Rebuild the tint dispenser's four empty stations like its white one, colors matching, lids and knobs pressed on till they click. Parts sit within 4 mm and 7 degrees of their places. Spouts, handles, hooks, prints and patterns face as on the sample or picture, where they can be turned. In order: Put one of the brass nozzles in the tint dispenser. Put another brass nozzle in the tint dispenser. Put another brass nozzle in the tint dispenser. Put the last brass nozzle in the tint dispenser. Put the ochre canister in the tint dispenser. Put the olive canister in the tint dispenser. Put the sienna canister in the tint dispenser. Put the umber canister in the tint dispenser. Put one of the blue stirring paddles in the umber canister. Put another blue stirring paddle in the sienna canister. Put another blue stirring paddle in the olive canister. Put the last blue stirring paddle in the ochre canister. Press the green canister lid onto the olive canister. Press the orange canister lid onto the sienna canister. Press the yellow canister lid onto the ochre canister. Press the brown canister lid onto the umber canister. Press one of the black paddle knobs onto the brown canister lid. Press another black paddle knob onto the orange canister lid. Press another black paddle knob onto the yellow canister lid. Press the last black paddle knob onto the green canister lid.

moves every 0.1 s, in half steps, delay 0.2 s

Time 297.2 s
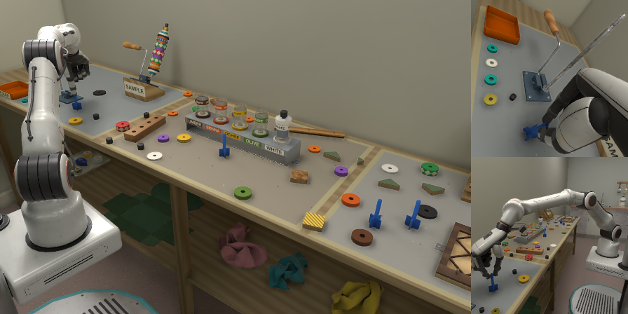C530 R326656662500600501469499595000t521549677i523578678m509562605r486557593l470555584e363584531

Rt501512497m500500495r500500496l501501496
Ri502487496r500500496
Rt502511497m500500496r500501496l501501497
Rm500500496r500501496l500501497
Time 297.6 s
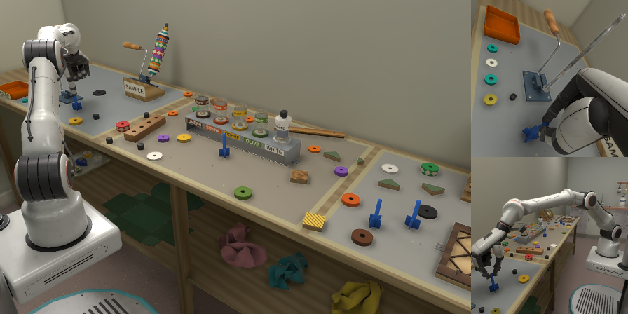C530 R326656662500600501469499595000t521551676i523578678m509562598r486557588l470556579e363584531

hold
Rm500500496r500501496l500501497
hold
R502498496t502512496m500501497r499501497l500501498
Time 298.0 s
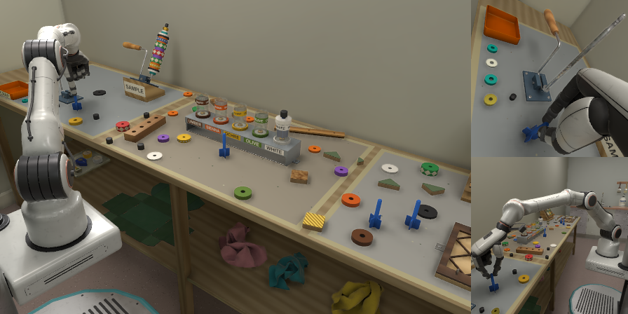C530 R326656662500600501469499595000t521550676i523578678m509562594r486558584l470557575e363584531

hold
Rm500502498r499502498l500501499
hold
hold
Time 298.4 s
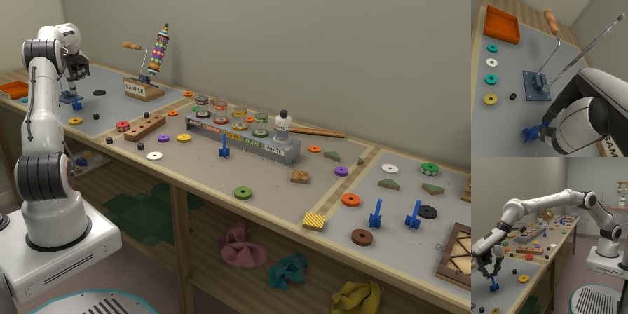C530 R326656662500600501469499595000t521551676i523578678m509563591r486559581l469559573e363583531

R507478497500506500500
R519460492500512500500
R546452481501516502500
R573456472500520500500
R590458468500518500500
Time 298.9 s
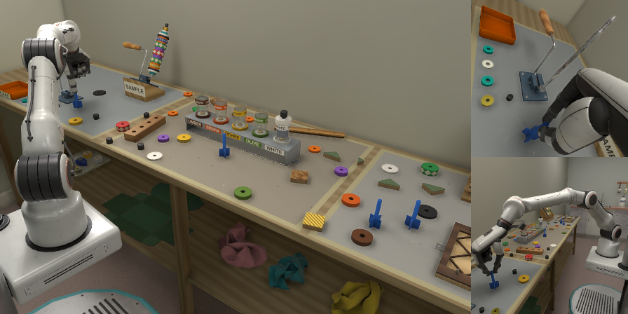C530 R328652662500600501473499596000t521551676i523578678m509564590r486560580l469559572e363582529

R596462466499516498500
R598466465499512498500
R596466466499510498500
R596468466499510498500
